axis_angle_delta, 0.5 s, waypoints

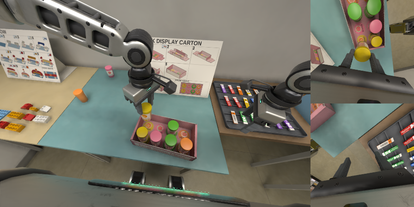R 339 -317 127, 0 0 -100, 90 -43 0, 73. L 338 68 170, 0 1 -100, -83 56 1, 46. Base. Head 6 52. Camera 115 8 482, 61 6 -79, 10 -99 0

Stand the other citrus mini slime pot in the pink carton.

right position: 0.0 0.0 0.0
left position: 0.1 0.0 -3.5; rotation: -0.02 -0.09 -1.00 0.5; gripper: 4.3
base: 0.0 0.0 0.0
